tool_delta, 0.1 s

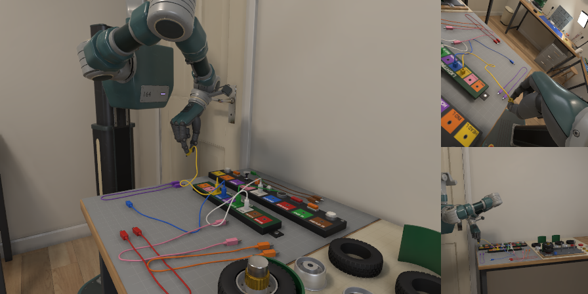R -90 188 821, 6 100 -5, -67 0 -74, 0, tips 15 37 124, 16 57 125, 7 45 64, -10 43 57, -22 42 52. Base. Camera 293, 1 21 98, 100 -3 0

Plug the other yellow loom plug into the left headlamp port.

R505477500502515488500t501508497i501492497m500500500r499500500l500499501 B500500500
